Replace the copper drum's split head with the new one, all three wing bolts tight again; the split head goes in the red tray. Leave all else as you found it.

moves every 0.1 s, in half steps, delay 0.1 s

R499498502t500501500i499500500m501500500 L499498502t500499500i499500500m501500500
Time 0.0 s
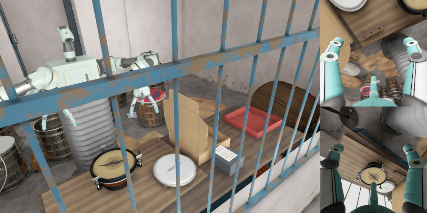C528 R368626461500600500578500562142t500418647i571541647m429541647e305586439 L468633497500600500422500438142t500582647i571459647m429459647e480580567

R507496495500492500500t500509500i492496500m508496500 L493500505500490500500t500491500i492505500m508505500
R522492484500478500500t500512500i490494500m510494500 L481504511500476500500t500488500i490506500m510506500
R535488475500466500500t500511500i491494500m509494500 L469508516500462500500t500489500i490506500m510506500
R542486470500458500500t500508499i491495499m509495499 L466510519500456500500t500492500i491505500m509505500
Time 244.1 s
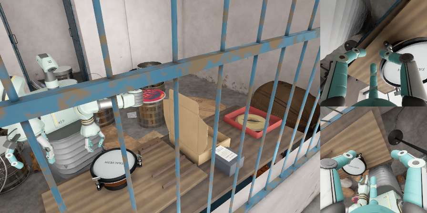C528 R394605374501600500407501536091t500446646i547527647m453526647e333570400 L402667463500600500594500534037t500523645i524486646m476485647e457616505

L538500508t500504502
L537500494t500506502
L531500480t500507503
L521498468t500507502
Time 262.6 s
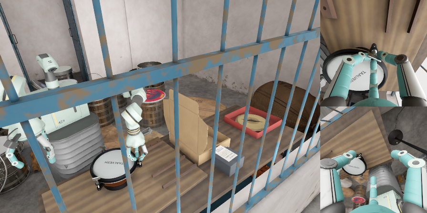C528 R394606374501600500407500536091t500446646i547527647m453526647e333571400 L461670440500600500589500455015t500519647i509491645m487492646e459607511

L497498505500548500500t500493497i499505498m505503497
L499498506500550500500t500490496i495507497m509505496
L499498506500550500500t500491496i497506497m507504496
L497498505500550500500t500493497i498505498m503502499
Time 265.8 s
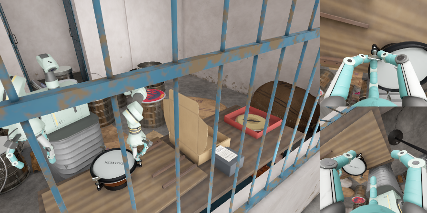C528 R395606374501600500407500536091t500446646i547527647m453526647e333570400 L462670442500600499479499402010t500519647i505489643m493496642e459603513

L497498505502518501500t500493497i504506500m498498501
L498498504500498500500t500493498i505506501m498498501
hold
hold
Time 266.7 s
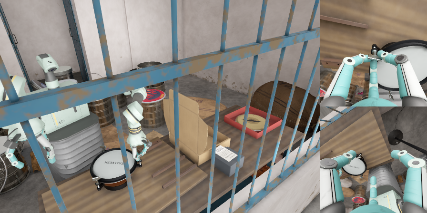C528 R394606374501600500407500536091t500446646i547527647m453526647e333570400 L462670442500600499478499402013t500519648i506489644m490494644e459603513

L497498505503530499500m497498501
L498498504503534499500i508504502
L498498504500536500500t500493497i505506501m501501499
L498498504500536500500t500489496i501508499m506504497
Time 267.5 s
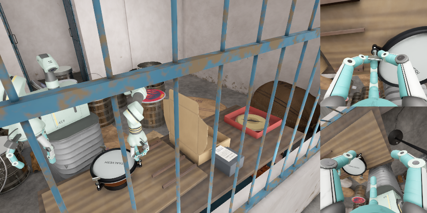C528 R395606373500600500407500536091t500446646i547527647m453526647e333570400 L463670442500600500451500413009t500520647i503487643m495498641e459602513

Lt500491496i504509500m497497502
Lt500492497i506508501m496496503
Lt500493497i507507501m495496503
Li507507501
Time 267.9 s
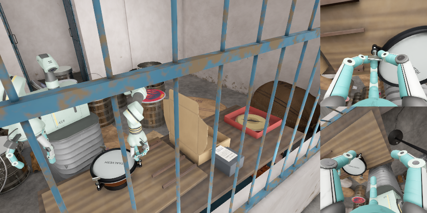C528 R395606374501600500407500536091t500446646i547527647m453526647e332570400 L463670442500600500451500413012t500520647i503487643m492496643e459602513

L495498506502498501500t500494498i507507502
L493498505502482501500t500492497i505508501m501500500
L491498504500468500500t500489496i502510499m504502498
L490500502500456500500i502509499
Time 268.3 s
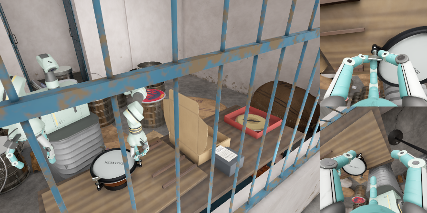C528 R395606374501600500407500536091t500446646i547527647m453526647e332570400 L463670442500600500458500409013t500520647i505488644m491495644e459602512

L490498502500454500500t500491496i502507499m501501499
L488498501500452500500t500493497i503506500m498499501
L491498500500458500500t500495498i504504501m496498502
L493498501500472500500t500496499i504503501m496497502
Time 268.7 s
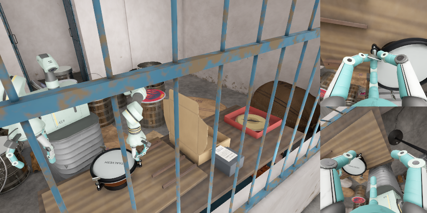C528 R395606374501600500407500536091t500446646i547527647m453526647e333570400 L462670442501600500481500402010t500518647i508491644m492495643e459603512

Lt500497499
Li503502501m498498501
Lt500498499i503502501m498499501
Li504502501
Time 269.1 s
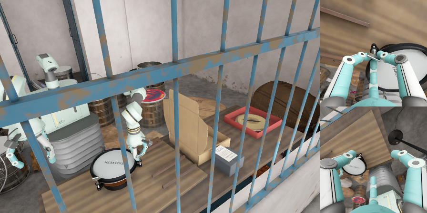C528 R394606374501600500407500536091t500446646i547527647m453526647e333570400 L461670442500600500490500401015t500518647i510491645m487493645e459603512

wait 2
L498484504t500499500i503501501m499499501
L497468501t500503500i507499501m495497501
L492450498500498500500t500508500i512496501m490494501
L483442489500494500500t500510500i513496501m489494501
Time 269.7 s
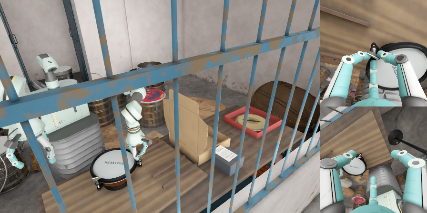C528 R395606374500600500407500536091t500446646i547527647m453526647e333571400 L461666441500600500490500400023t500521647i515489646m484490646e458601512

L459450470500488500500t500508500i512497501
L433468450500480500500i506498500
L414484436500474500500m498499500
L404492429500470500500
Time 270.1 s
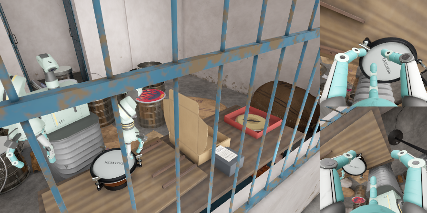C528 R394606374501600500407500536091t500446646i547527647m453526647e333571400 L452660434500600500500500400041t500528647i525486647m476486647e453597505

L400496427500470500500
L400496427500470500500
L399496429497470501500
L401496429497470501500
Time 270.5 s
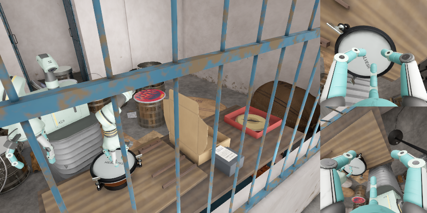C528 R394606374501600500407500536091t500446646i547527647m453526647e333571400 L433659420500600500520500402041t500529647i525486646m475486647e443597492

L403498430498472499500
L410498434500474500500
L425504448500478500500
L448508465499484502500
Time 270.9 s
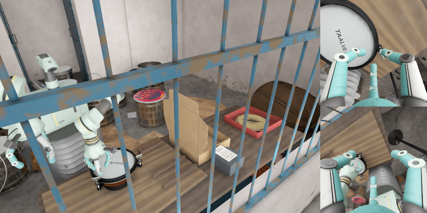C528 R394606373501600500407500536091t500446646i547527647m453526647e333570400 L420660410500600501533501406041t500529647i525486646m475486647e430599480

L471508483
L489502495498496499500
hold
hold
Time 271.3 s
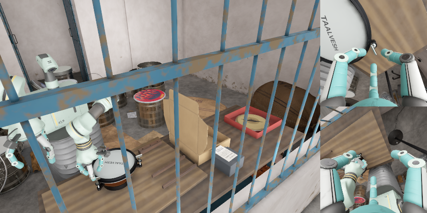C528 R395606374501600500407500536091t500446646i547527647m453526647e333570400 L416661407500600500537500407041t500529647i525486646m475486647e426600477

hold
L498498504
hold
hold
hold
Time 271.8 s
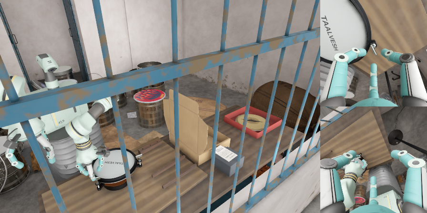C528 R394606374501600500407500536091t500446646i547527647m453526647e333570400 L416661407500600500537500407041t500529647i525486646m475486647e426600477

hold
hold
L499496506
hold
hold
L500498504
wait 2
L500510504499510502500t500491500i493503500m507504500
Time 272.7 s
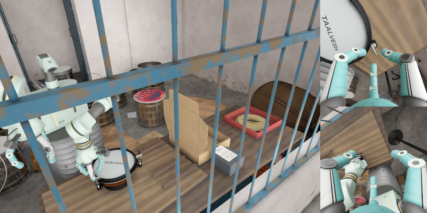C528 R394606374501600500407500536091t500446646i547527647m453526647e333570400 L416661407500600500537500407041t500529647i525486646m475486647e427600477

L502520505499518502500t500488500i490505500m510506500
L502530505499518502500t500494500i490505500
L500532504t500495500i496502500m505503500
L498534504t500498499m502501499
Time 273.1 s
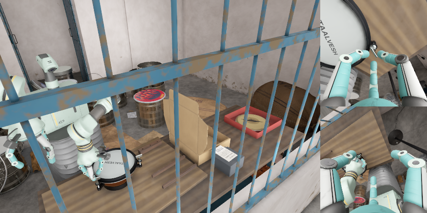C528 R394606374501600500407500536091t500446646i547527647m453526647e333570400 L416665408499600500529500404022t500520647i516490647m484491647e428603478

L498530504500502500500t500491497i494504497m507504496
L502520505500514500500t500499500i498501500m501500500
L503510508500530500500t500495498i493504497m507504497
L503502508500542500500t500503501i501499501m497498502
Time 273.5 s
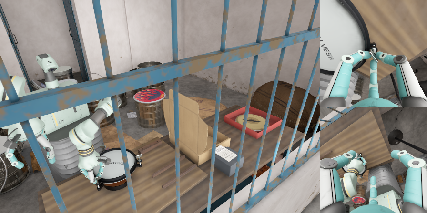C528 R394606373501600500407500536091t500446646i547527647m453526647e333570400 L416670408499600500519500402012t500515646i512493645m489493645e429605477

L503498508500546500500m498499501
L503496508500546500500
L503496508498546499500
L503498508498546499500i501500501
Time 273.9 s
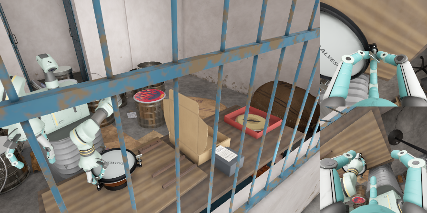C528 R394606374501600500407500536091t500446646i547527647m453526647e333570400 L417670408500600500492500400018t500518647i514491646m486492646e429605478

L504498506500546500500
L504498506500548500500
L502498505500548500500t500498500
L502498505500548500500
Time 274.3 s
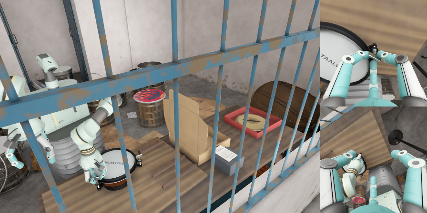C528 R394606374501600500407500536091t500446646i547527647m453526647e333570400 L417670409500600500468500405018t500519647i514491646m486492646e430604478

L502498505500546500500t500497499
L503498504500546500500i502501500
L503498504500546500500t500497499
L504498505500546500500t500497499
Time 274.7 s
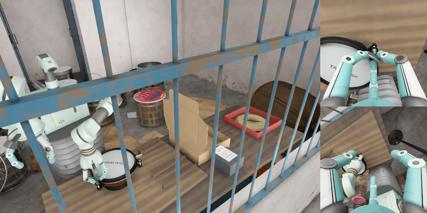C528 R394606374501600500407500536091t500446646i547527647m453526647e333570400 L418670409500600500441500420018t500518647i514491646m486492646e430604478

L504498506500546500500
L504498505500546500500t500497499i502502501
L503498504500546500500
L503498504500546500500
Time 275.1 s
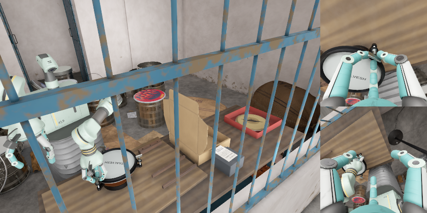C528 R394606374501600500407500536091t500446646i547527647m453526647e333570400 L419670409500600500421500438018t500518647i514491647m486492646e430603478

L503498504498548499500t500496498
L503498504498548499500
L503498504500546500500
L503498504500546500500i502502500
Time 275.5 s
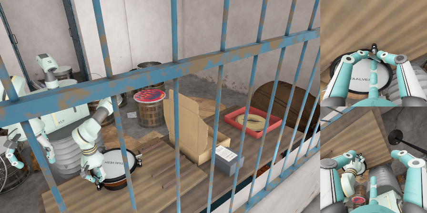C528 R394606374501600500407500536091t500446646i547527647m453526647e333570400 L419670409500600500409500459018t500518647i514490647m486492646e430603479

L503498504500546500500t500495498
L503498504500548500500
L503498504500546500500t500494498i504505500
L501498503500538500500i505505500
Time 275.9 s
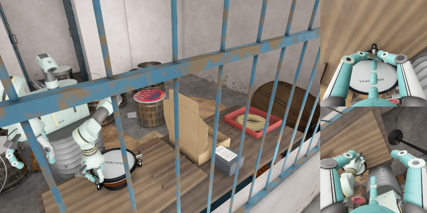C528 R394606373501600500407500536091t500446646i547527647m453526647e333570400 L419670408500600500401500488019t500519647i512489647m486492646e429603478

L501498503500528500500t500493498i505506500
L500498504500520500500t500493497i506506500
L500498504500516500500t500492497i506507500
L500498504500516500500i506506500
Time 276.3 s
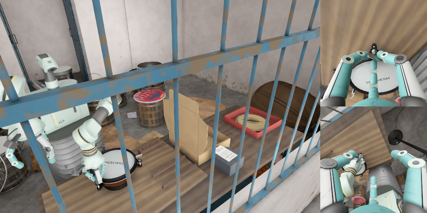C528 R394606374501600500407500536091t500446646i547527647m453526647e333570400 L420670408500600500400500500018t500518647i514490646m486492646e429603478

L501498503500516500500i506507500
L501498503500516500500t500492497m499499501
L501498503498516499500i507508501
L500498504500500500500i507509501
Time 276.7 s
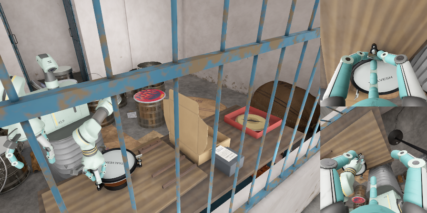C528 R394606374501600500407500536091t500446646i547527647m453526647e333570400 L420670408500600500400500507019t500518647i513489646m486492646e429603478

Lt500491496
Li508510500
Li508510500
Li508511500
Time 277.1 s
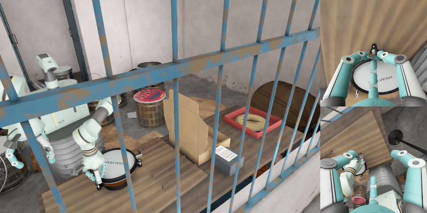C528 R394606374501600500407500536091t500446646i547527647m453526647e333570400 L420670408500600501400500505018t500518647i513490647m486492646e428603478

Lt500490496i509511500
L500498504498510499500m498499501
L500498504498522499500t500490495i509512500
L501498503498532499500t500489495
L501498503498538499500i509513499
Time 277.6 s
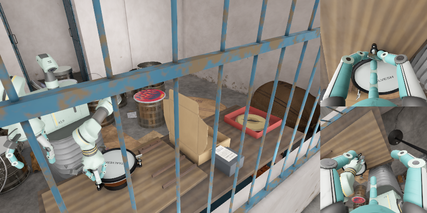C528 R394606374501600500407500536091t500446646i547527647m453526647e333570400 L420670408500600500401500516019t500518647i513489647m485493647e429603478

L501498503500538500500i510513499
L501498503500540500500m499497501
L499498502500540500500t500488494i510514499
L499498502500540500500
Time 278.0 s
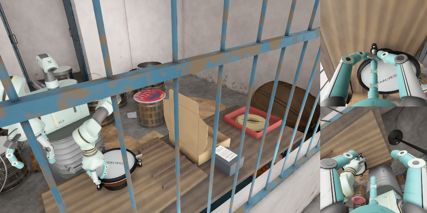C528 R394606374501600500407500536091t500446646i547527647m453526647e333570400 L420670408500600500407500537019t500519647i513489646m485493647e428603478

L499498502498532499500i511515499
Lt500487494i512516499
Lm499496501
L500496504499506502500t500486494i513517499
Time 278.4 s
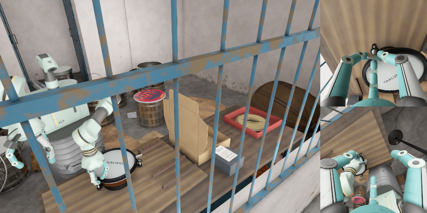C528 R394606374501600500407500536091t500446646i547527647m453526647e333570400 L420670407500600500411501546019t500519647i512489646m485492646e428603478

hold
Li514518499
Lt500485493
Li514519499
L499498506498500499500t500484493i515520499
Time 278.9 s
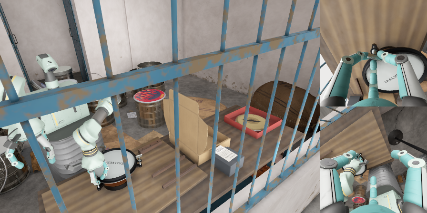C528 R394606374501600500407500536091t500446646i547527647m453526647e333570400 L420670407500600500411500546019t500519647i513489646m486491646e428603478

L499498506500486500500m498497501
L498498508500470500500i516521498
L497498510500458500500t500484492
L495498511500454500500t500484492i515520498m497499501
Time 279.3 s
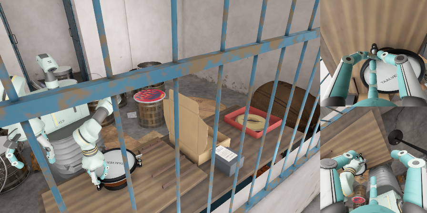C528 R394606374501600500407500536091t500446646i547527647m453526647e333570400 L420670408500600500404500529019t500518647i516492647m487489646e429603478

L495498511500454500500
L493498510500458500500t500484493m496501502
L494496508500472500500
Lt500485493i509517497m497502501
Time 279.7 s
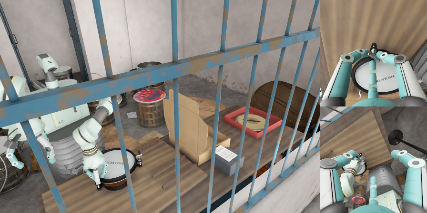C528 R394606374501600500407500536091t500446646i547527647m453526647e333570400 L420670409500600500400500507020t500514646i521495647m484490648e429602479

L496496503t500488494i506514498m501502500
Li504514498m502501499
Lt500489494i503513497m502501499
Lt500490494i502513497
Lt500490494i501512497
Lt500491495i500511498
L495496504499494502500
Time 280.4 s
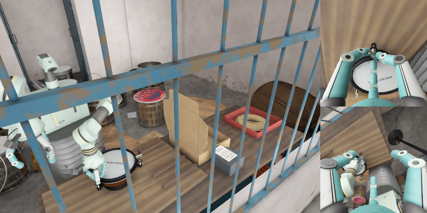C528 R394606374501600500407500536091t500446646i547527647m453526647e333570400 L420670409500600500400500505019t500514645i520496647m485492647e429602479

L495496504499484502500t500492496i499510498
L495496504499474502500t500493496i498510497
L495496504500468500500i497509497
L495496504500472500500t500495497i496508497
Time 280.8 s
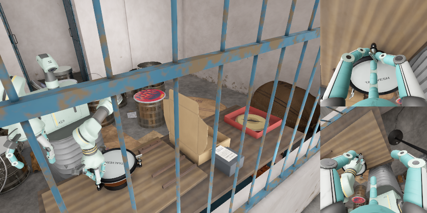C528 R394606374501600500407500536091t500446646i547527647m453526647e333570400 L419670409500600500401500490018t500513645i520497647m485492647e430602479

Lt500496498i495507497
Lt500497499
Lt500498499i494505496
Lt500499500i493505496
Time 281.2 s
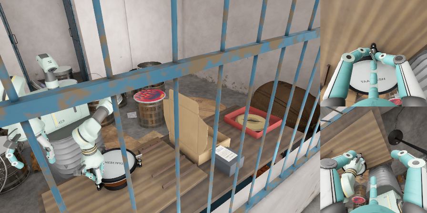C528 R394606374501600500407500536091t500446646i547527647m453526647e333570400 L419670409500600500401500485016t500513645i518496647m485492647e430602479

Li492504496
L498494504t500505501i497501497m496498500
L498480504t500515501i506498498m490494500
L497464505t500517501i508496498
L497448514500494500500t500512501i510495499
L496444525500486500500i508495500
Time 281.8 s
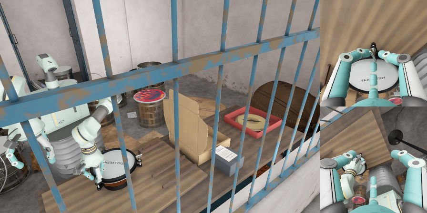C528 R394606374501600500407500536091t500446646i547527647m453526647e333570400 L419667409500600500401500485035t500527646i522494644m477487647e429599479

L494456542500472500500i502493502
L492474556500464500500
L491488565500456500500t500499500i498496502
L491494567500454500500
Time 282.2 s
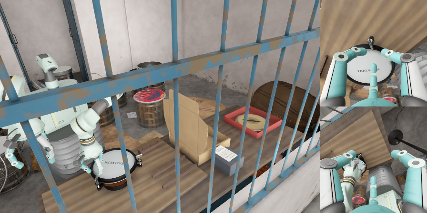C528 R394606374501600500407500536091t500446646i547527647m453526647e333570400 L418660416500600500405500470042t500529647i526486646m475486647e435594486

L491496567500454500500
L488498568500454500500
L488498568500456500500
L488496568500454500500
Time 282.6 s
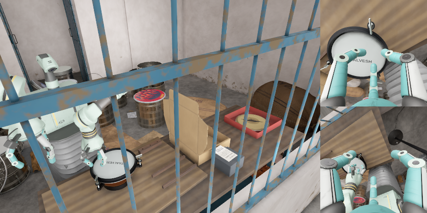C528 R394606374501600500407500536091t500446646i547527647m453526647e333571400 L416660428500600500418500443041t500528646i525486647m475486647e442592493

L489496566500454500500
L489496566499454502500e534504540
L489498566499454502500e534508540
L488498568502454501500e532510539
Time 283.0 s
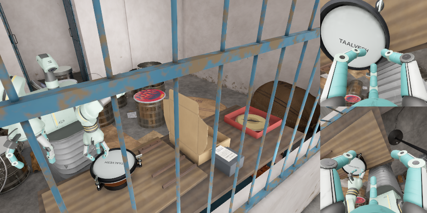C528 R394606374501600500407500536091t500446646i547527647m453526647e333571400 L414660437500600499434499425041t500528646i525486647m475486647e448591501

L490498569502454501500e528506537
L488498568502456501500
L489498566500456500500
L489498566500456500500
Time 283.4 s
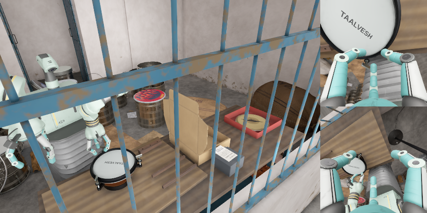C528 R394606374501600500407500536091t500446646i547527647m453526647e333570400 L412660450500600499459500409041t500528646i525486647m475486647e452592507

L489498566500454500500
L490498564500456500500
L489504557502460501500
L492508546502468501500
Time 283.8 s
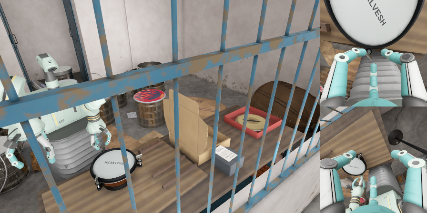C528 R394606374501600500407500536091t500446646i547527647m453526647e333570400 L411660460500600499483499401041t500528646i525486647m475486647e456592513

L494508529
L497504514500490500500
hold
hold
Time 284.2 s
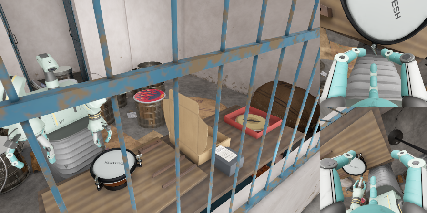C528 R394606374501600500407500536091t500446646i547527647m453526647e333570400 L410661464500600500492500400041t500528646i525486647m475486647e457594515

hold
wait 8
L497508501500510500500t500495500i495502500m505503500
L497520501500518500500t500491500i492505500m508505500
L497530501500518500500t500490497i487507495m513508495
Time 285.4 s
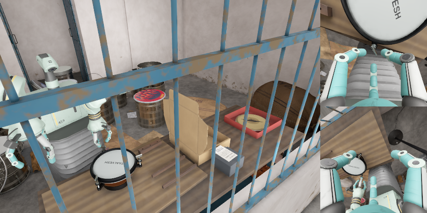C528 R394606374501600500407500536091t500446646i547527647m453526647e333570400 L410662463500600500490500401037t500526647i523486647m477487647e457594514

L496532503t500498500i498502500m503502500
L498532504t500496500i496502500m504502500
L498530504500504500500t500499502i500500502
L501520503500516500500t500497501i498501501m502501501
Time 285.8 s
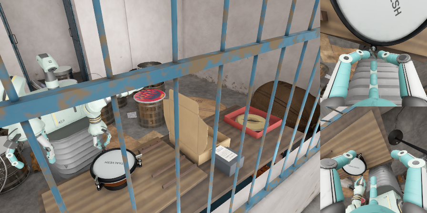C528 R394606374501600500407500536091t500446646i547527647m453526647e333570400 L410668463500600500483500401021t500519646i516491646m484491646e458598513

L503510504500530500500t500488494i484509491m517509491
L504500505500538500500t500499500i499501500m501500500
L504498506500542500500i501499501m498499501
L502496505499544502500i506498503
